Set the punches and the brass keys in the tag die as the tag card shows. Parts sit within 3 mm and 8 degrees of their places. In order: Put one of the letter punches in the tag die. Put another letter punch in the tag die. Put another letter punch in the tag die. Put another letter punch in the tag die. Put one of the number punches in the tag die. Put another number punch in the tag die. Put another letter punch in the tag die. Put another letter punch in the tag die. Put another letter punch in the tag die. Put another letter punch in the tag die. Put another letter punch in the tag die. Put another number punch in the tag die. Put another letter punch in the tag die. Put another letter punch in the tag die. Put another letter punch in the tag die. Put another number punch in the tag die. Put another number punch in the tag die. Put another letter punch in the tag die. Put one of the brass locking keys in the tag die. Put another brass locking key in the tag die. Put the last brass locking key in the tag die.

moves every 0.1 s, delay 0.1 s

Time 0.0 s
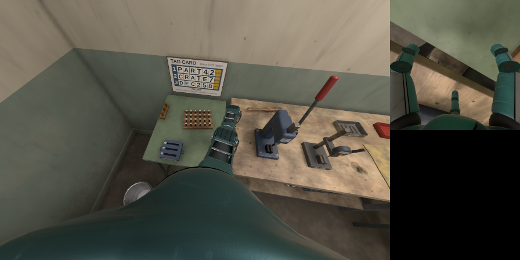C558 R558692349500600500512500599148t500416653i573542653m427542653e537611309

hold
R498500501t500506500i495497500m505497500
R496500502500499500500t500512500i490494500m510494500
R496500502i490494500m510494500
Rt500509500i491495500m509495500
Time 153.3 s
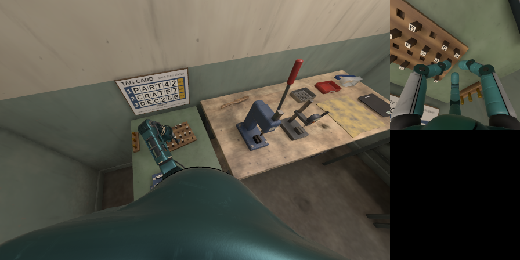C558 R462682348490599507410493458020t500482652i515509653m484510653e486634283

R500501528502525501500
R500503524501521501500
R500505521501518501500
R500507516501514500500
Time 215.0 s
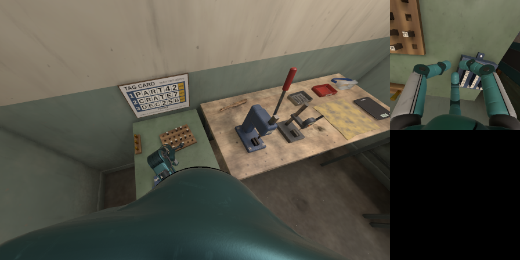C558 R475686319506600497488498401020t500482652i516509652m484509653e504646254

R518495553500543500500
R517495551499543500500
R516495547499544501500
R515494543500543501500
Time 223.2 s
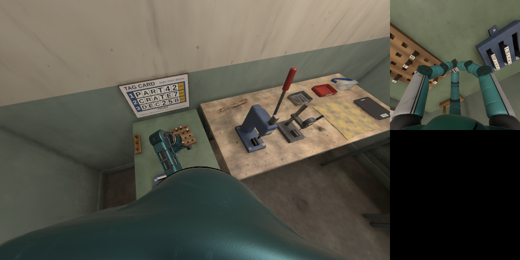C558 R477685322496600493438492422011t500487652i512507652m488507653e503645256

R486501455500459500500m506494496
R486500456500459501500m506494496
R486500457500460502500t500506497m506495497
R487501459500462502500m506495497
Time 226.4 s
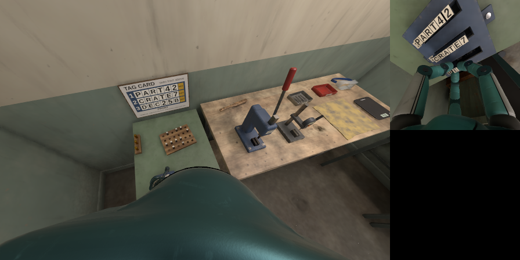C558 R463701275494599492566498425010t500487652i512507652m488507653e532642230

Rm506494496
Rm506494496
Rm506494496
Rt500503499i497498499m503497499
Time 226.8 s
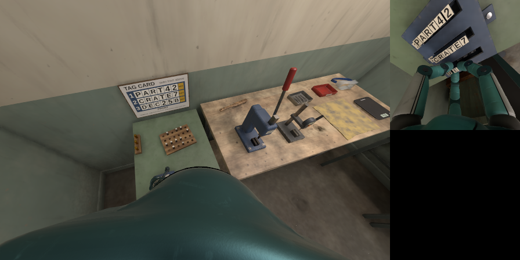C558 R463701275494599492566498425010t500487652i512507652m488507653e532642230

Rt500501500i499500500m500500501
Rt500499500i501501500m499500500
Rt500498500i502501500m499501500
Rt500497500i502501500m498501499
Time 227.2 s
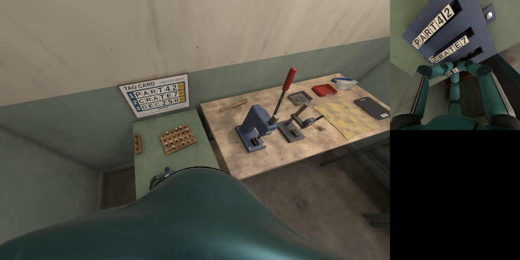C558 R463701275494599492566498425013t500486652i513507652m486508653e532642230

Rt500497500i503502500
Ri502501500m498501500
Rm498501500
Rt500499500
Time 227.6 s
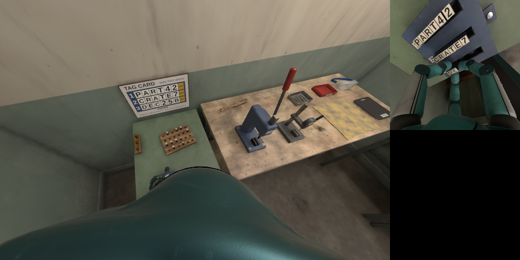C558 R463701275494599492566498425019t500483652i515509652m484509653e532642230

hold
R500498500t500499500i501500500
R500494500
R500487501500501500500
R500480502499502500500
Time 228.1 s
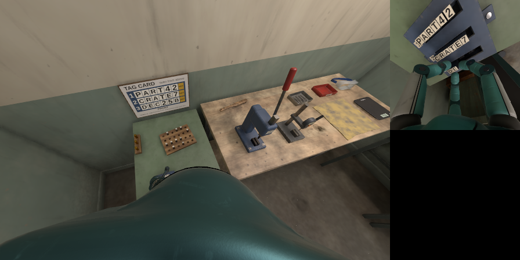C558 R463699275494599492566498425020t500482652i516509652m483510653e532642230

R498477509498508502500
R495477520495518504500
R492480531493528506500
R489485540491534508500
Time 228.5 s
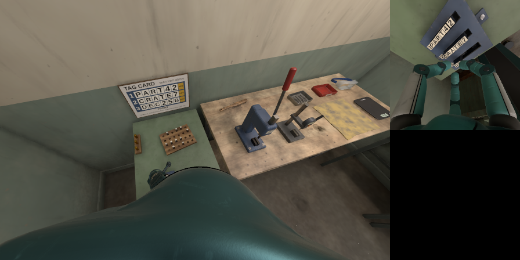C557 R461690281488599488550496414020t500482652i516509652m483510653e528644231

R488488545490537509500
R488490549490538509500
R489492550489538508500
R489493551489538508500
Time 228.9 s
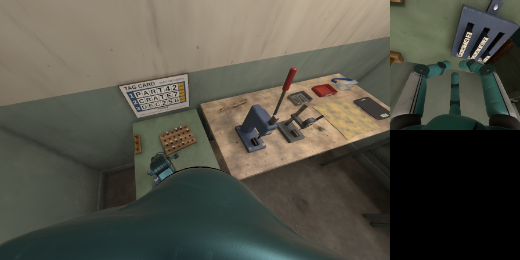C558 R455684304464592486491482402020t500482652i516509652m483510653e511647243

R491495551488539507500
R493498551487538506500
R496501549487538504500
R500505548487539502500
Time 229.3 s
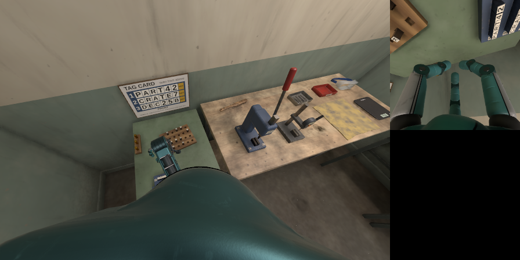C558 R451683324450587493448463423020t500482652i516509652m483510653e503645257

R504508544486538500500
R508511541485538497500
R511512536485536494500
R514513530485534492500
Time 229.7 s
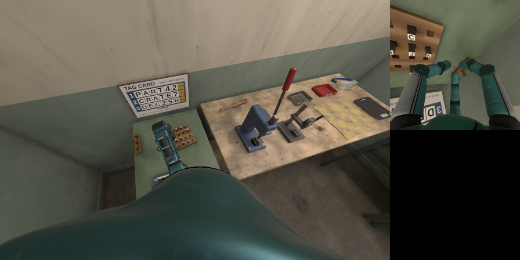C558 R453687343451587502416453474020t500482652i516509652m483510653e496640275

R516513522486531489500
R518511515486528487500
R518508508487524487500
R518506502487519487500
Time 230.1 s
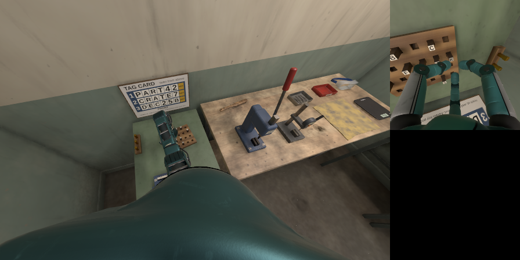C558 R462693352469595501409470528020t500482652i516509652m483510653e489626295

R517504496488515488500
R516503492489513489500
R514502490490510491500
R511502490492507493500
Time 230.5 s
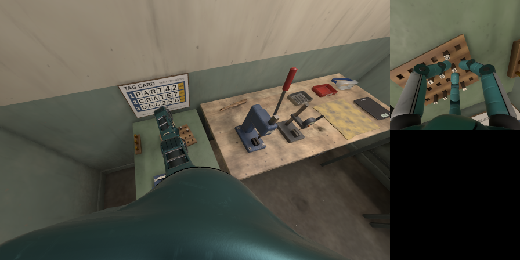C558 R469695349484598490414491549020t500482652i516509652m483510653e487617305

R507503491495505495500
R504504494499503497500
R502503497
R501502499
